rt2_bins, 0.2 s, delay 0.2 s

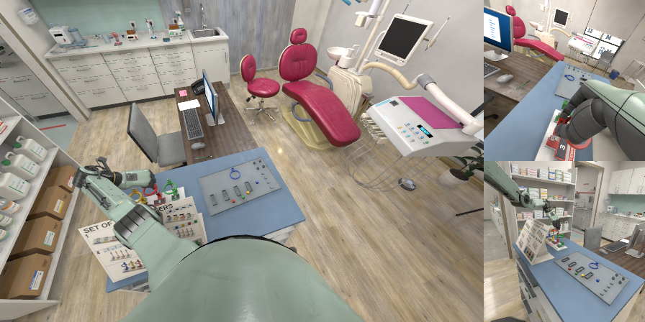R 566 485 180, 29 9 -95, 31 -95 0, 3, tips 20 39 149, 22 70 151, 8 53 83, -14 50 74. Base. Camera 107 2 917, 64 2 -77, 3 -100 0

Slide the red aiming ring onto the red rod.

0 127 128 126 130 126 128 255 128 128 128 128 128 128 128 128 128 128 128 128 128 128 128
